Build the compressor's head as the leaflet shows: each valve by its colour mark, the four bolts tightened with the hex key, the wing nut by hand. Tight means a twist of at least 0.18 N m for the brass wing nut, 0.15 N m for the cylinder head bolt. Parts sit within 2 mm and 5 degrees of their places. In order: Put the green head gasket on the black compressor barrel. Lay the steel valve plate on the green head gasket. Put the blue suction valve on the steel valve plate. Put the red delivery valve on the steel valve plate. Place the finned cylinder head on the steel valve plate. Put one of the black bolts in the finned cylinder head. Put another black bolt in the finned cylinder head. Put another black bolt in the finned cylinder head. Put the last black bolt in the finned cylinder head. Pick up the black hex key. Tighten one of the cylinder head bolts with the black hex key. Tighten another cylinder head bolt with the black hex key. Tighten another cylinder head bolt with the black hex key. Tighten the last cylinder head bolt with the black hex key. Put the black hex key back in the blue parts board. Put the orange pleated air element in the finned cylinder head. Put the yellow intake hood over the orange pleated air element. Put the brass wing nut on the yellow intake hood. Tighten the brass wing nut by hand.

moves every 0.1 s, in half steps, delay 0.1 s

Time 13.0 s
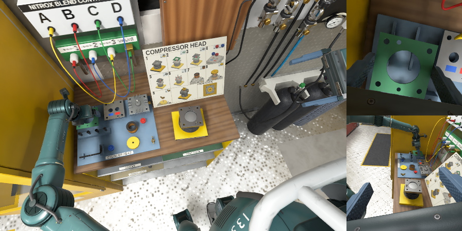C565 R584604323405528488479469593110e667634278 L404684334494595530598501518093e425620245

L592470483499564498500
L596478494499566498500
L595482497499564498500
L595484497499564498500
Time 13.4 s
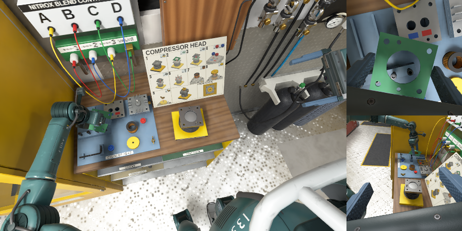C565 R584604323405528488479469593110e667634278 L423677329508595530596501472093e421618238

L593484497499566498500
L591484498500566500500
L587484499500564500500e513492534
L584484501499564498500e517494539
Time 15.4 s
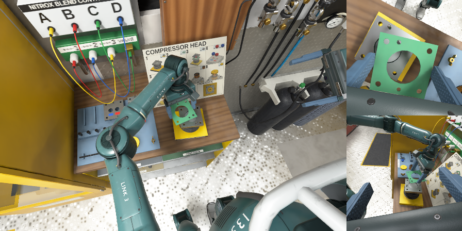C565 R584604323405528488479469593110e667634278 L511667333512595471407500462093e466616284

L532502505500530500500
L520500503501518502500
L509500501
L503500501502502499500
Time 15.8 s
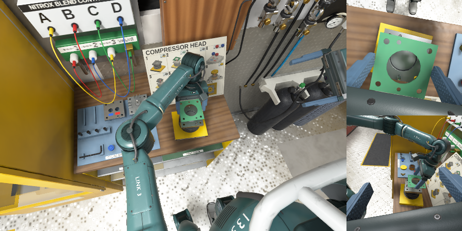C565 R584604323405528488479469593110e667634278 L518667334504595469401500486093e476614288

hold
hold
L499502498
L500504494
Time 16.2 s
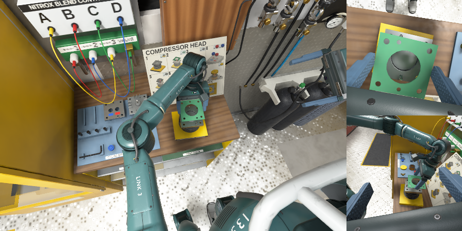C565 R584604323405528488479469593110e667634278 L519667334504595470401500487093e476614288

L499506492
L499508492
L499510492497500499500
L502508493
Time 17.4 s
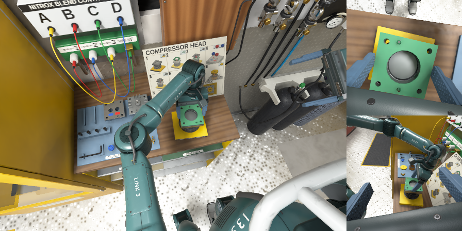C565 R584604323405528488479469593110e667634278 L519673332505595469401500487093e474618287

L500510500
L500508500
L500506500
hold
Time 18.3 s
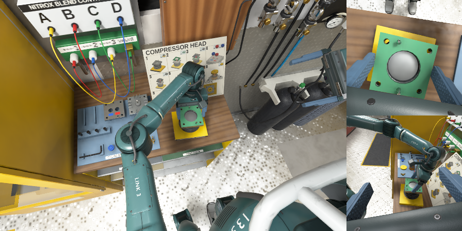C565 R584604323405528488479469593110e667634278 L518675332504595469401500487093e474619287

hold
L500500500500500500511
hold
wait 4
L500482500
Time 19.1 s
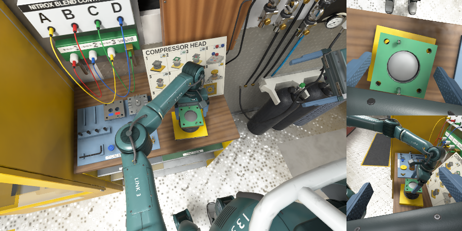C565 R584604323405528488479469593110e667634278 L519675332504595469401500487104e474619287

L496464501503496501500
L479462506506476504500
L459472509509456507500
L447488511512444508500
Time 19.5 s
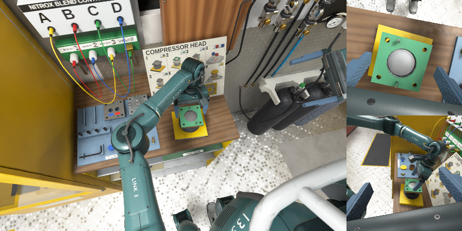C565 R584604323405528488479469593110e667634278 L517669332505596472402499479104e471616286

L445502512512440508500
L445506512512440508500
L443508513512440510500
L440508512512440510500
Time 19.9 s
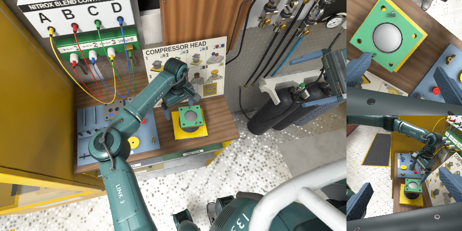C565 R584604323405528488479469593110e667634278 L505668335509598484421497438104e458615281

L440506512512440510500
L441506514512440510500
L441506514512438508500
L440506512514438508500
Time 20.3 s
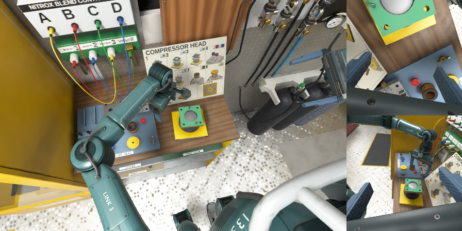C565 R584604323405528488479469593110e667634278 L491670338505600497458499409104e449615276

L440506512513440506500
L441506514513440501500
L441506514514440497500
L441504514514440493500
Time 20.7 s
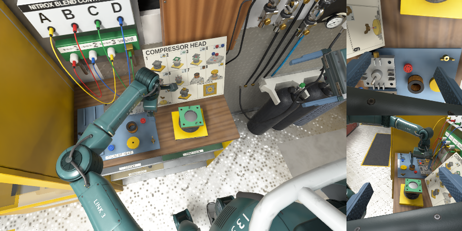C565 R584604323405528488479469593110e667634278 L478671340500600508504508400104e442615270

L441504514515440490500
L443506513517440489500
L443506513519440487500
L443504513519442487500
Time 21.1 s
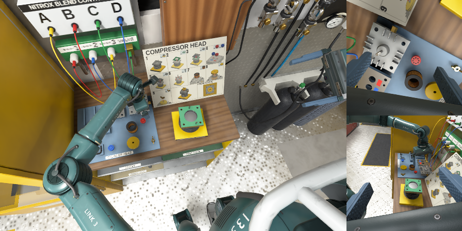C565 R584604323405528488479469593110e667634278 L465672343500598520549517415104e436617263

L440504512517442487500
L441504514517442487500
L440506512517442487500
L440506512518440485500
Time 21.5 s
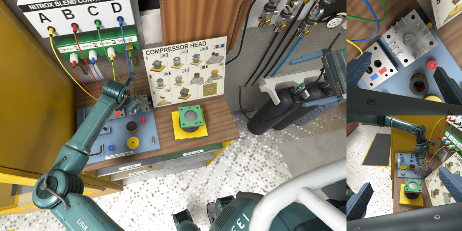C565 R584604323405528488479469593110e667634278 L452673346498594533583520448104e431619256

L440508512518440485500
L440516512518444485500
L442524511519446482500
L450528510517454483500
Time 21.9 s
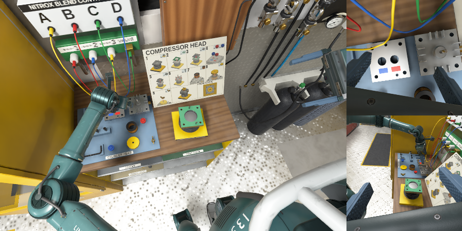C565 R584604323405528488479469593110e667634278 L438676348492590543599513492104e428622251

L460530508513464484500
L476528505509478490500
L488522502507488495500
L494512502
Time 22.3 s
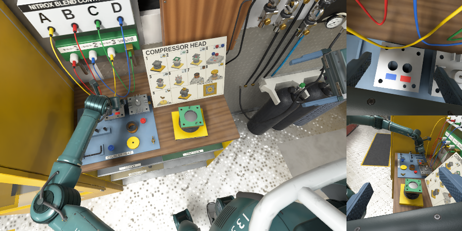C565 R584604323405528488479469593110e667634278 L429682350489586549598501520104e428626249

L498504501500498500500
hold
hold
L500516500
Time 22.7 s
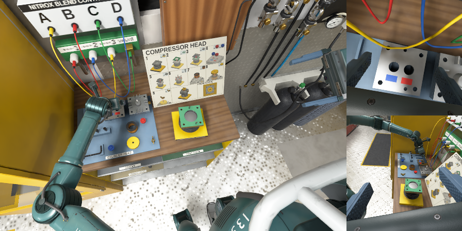C565 R584604323405528488479469593110e667634278 L429684350488586550597500523104e428627249

L501534497499502498500
L501542497
L500538500
L500528500
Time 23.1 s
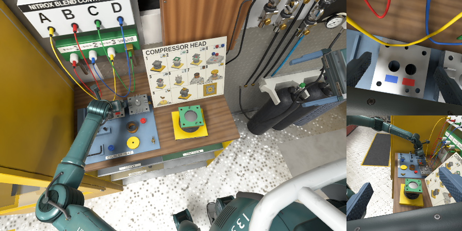C565 R584604323405528488479469593110e667634278 L429689350489586550597500522104e429629249

L502516499
L500508500
hold
hold
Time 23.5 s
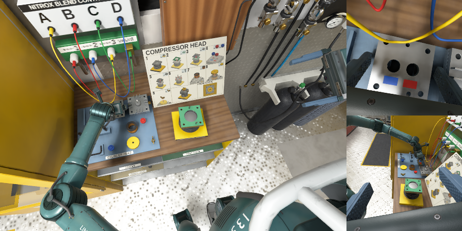C565 R584604323405528488479469593110e667634278 L429694350489586550598500522104e430631249

hold
L500500500500500500460
L500500500500500500460
L500500500500500500460
L502500499500500500490
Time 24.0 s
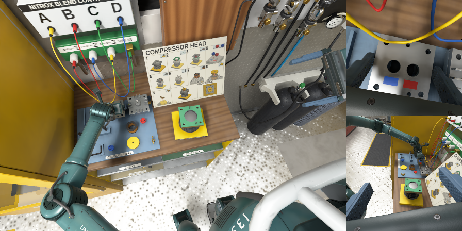C565 R584604323405528488479469593110e667634278 L429694350489586550598500522094e430631249

L500500500500500500490
L500500500500500500490
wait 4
L500482496
L504464488e484476487
L513436472
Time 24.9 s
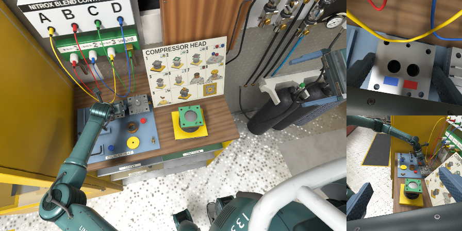C565 R584604323405528488479469593110e667634278 L429692349489586549597500522094e429631249

L527422453
L554432456502502499500
L581448470
L595460480500504500500
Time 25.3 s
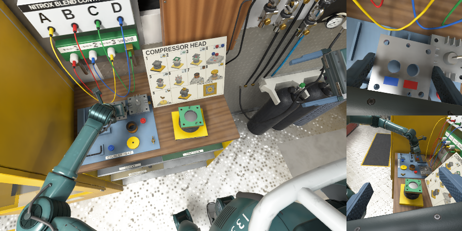C565 R584603323405528488479469593110e667634278 L438679341489586550598500522094e424624242

L599464484
L602468487502504499500
L604470487502504499500
L601472486500504500500
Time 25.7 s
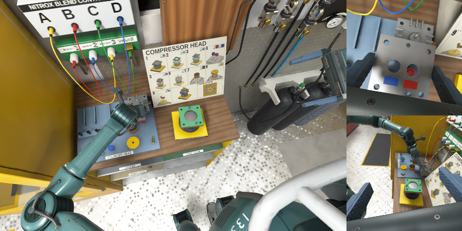C565 R584604323405528488479469593110e667634278 L459672337490586550598500519094e425624245

L601474484500504500500e525500544
L601478484e528500547
L601482484500504500500e533504549
L603490483e541508553
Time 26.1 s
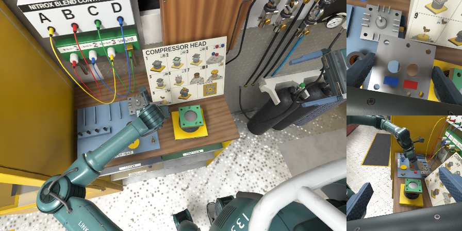C565 R584604323405528488479469593110e667634279 L482668334491586550599500517094e431624254

L601492486502504499500e547510553
L603494485e554510554
L599496484500504500500
L584498486
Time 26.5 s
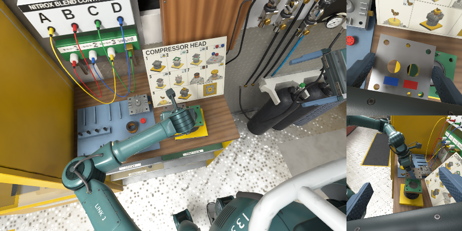C565 R584604323405528488479469593110e667634278 L505667331493586551599500515094e441627266

L566498488499502498500
L546498491
L528496496502502499500
L514496497
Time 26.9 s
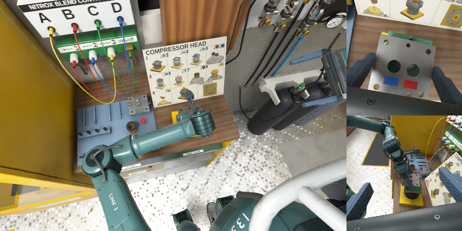C565 R584604323405528488479469593110e667634278 L518667329494586551599499513094e451629274

hold
hold
hold
L501498502
L500498506
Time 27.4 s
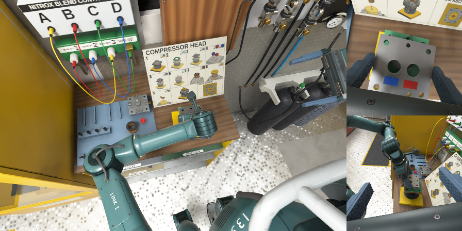C565 R584604323405528488479469593110e667634278 L519667329494586551599499513094e452629274

L499500509
L499498509500500500500
L499498509
L500498511
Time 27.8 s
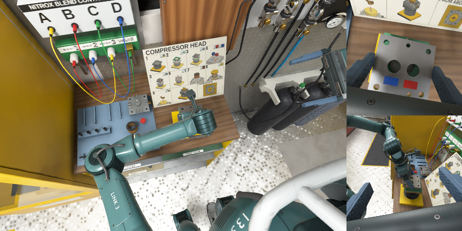C565 R584604323405528488479469593110e667634278 L518668331494586551599499513094e453629275

L499500509
L499502509
L498502507
L498502507
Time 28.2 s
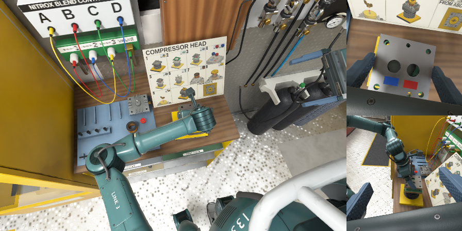C565 R584604323405528488479469593110e667634278 L518669333494586551599500513094e453629275

L498504507
L499506503
L499508498
L501508497
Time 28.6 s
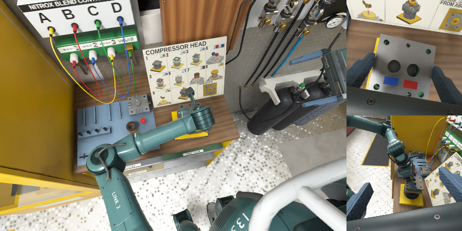C565 R584604323405528488479469593110e667634278 L518670334494586551599499513094e454630275

L501508497
L500508500
L500508500
L499506498
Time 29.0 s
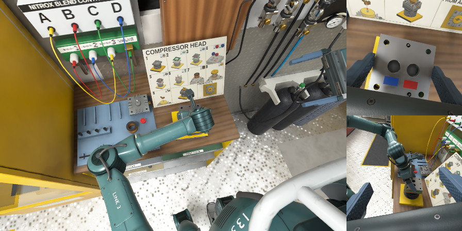C565 R584604323405528488479469593110e667634278 L518673334494586551599499513094e454631274

L501504497
hold
hold
L500502500498500501514
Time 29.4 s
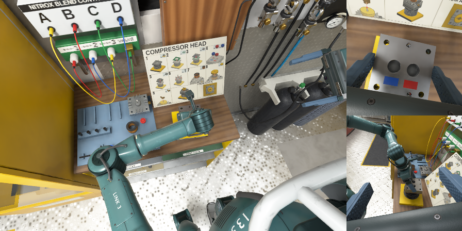C565 R584604323405528488479469593110e667634278 L518674334494586551599500513094e454632274

L500502500498500501508
hold
hold
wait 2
L500496500
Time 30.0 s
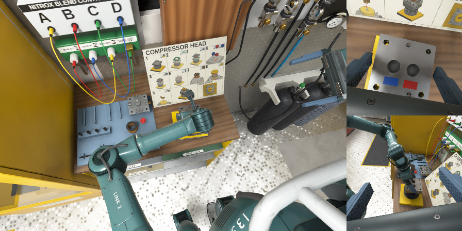C565 R584604323405528488479469593110e667634278 L518674334493586550599500513102e454631274

L500484500
L500472500
L500466500
L500468500
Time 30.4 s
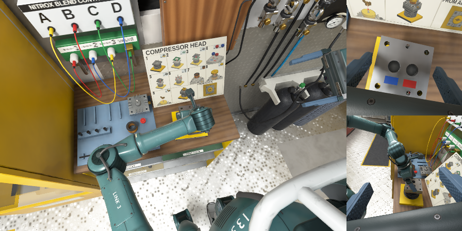C565 R584604323405528488479469593110e667634278 L518671334493586550599500513102e454630275

L500482500
hold
hold
L490488497500496500460
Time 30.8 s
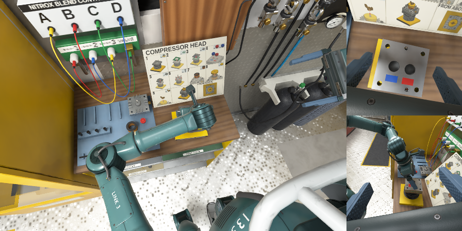C565 R584604323405528488479469593110e667634278 L518667334493586550599500513102e454628276

L478478491500492500460
L446486482500482500460
L415500472498472501460
L400508467498468501460e443496455
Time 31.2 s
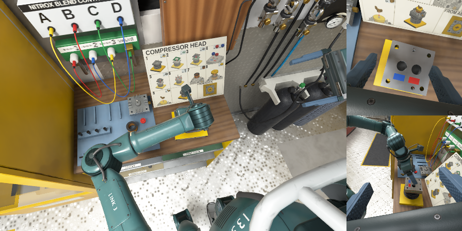C565 R584604323405528488479469593110e667634278 L512664332490586550598500520083e450627273

L399512465498466501464
L400514467498466501500
L399516465498468501500
L399520465501468502500
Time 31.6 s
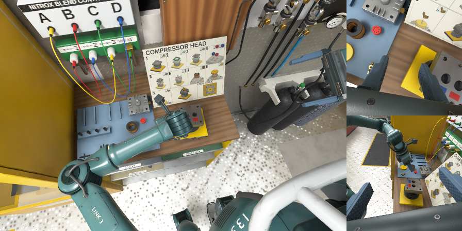C565 R584604323405528488479469593110e667634279 L490666324477587544590501544047e438627262

L400526467501468504500
L405528467503468503500
L405528467504468505500
L402530466504468505500e469492439
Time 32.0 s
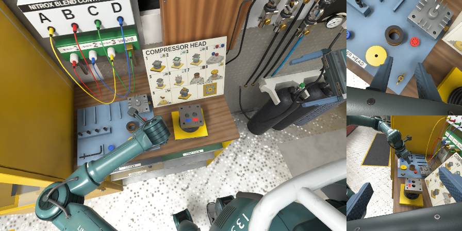C565 R584604323405528488479469593110e667634279 L468671317466586539576501565038e428628248

L402532466504468505500e474492441
L404530465503468503500e479494444
L408530466503468503500e480492448
L421524472503474503500
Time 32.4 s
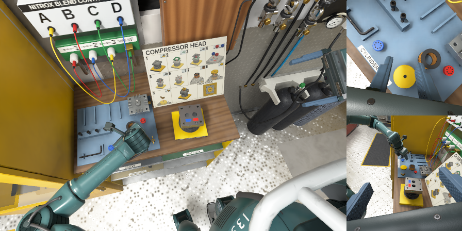C565 R584604323405528488479469593110e667634278 L446678309455583531558501581038e422626235

L438520476503480503500
L456514484503486503500
L471510490501490502500
hold
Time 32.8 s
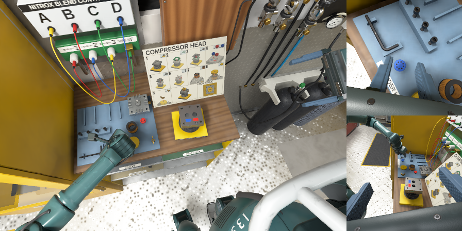C565 R584604323405528488479469593110e667634279 L431683304448582526544500590038e420625227

L497500499
hold
hold
L503518503
L503538507
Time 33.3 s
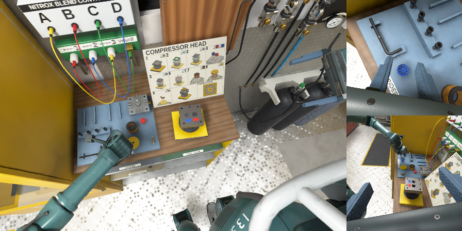C565 R584604323405528488479469593110e667634279 L430683303447581524542500591038e420625227

L502546506
L501540504
L502530499
L500518500
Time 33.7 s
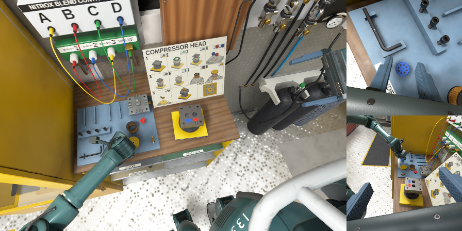C565 R584604323405528488479469593110e667634279 L430692304447581524542500591038e421629229

L500510500
hold
hold
hold
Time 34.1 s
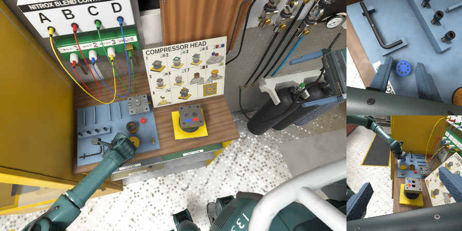C565 R584604323405528488479469593110e667634279 L430695304447581524542500591038e421630229

L500498500500500500496
hold
L500500500500500500496
L500500500500500500496
L500500500500500500496
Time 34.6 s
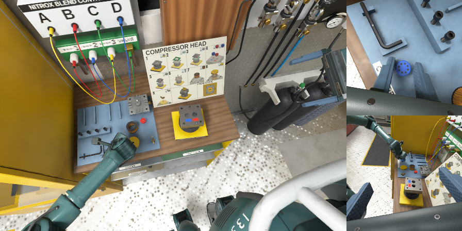C565 R584604323405528488479469593110e667634279 L430694304447581524542500591031e421630229

L500500500500500500496
L500500500500500500496
L500500500500500500496
L500500500500500500496
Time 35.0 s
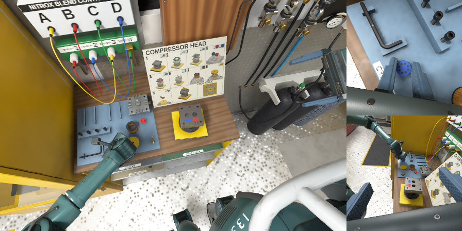C565 R584604323405528488479469593110e667634279 L430694304447581524542500591024e421630229

hold
L500500500500500500496
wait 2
L500482500
L505464502500504500500
L535452513499516498500
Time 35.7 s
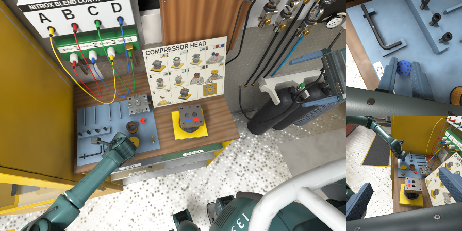C565 R584604323405528488479469593110e667634279 L430692304447581525543500590023e421629229

L567450524499530498500e501486521
L587456534497538499500
L594466535497542497500
L596470535499544496500
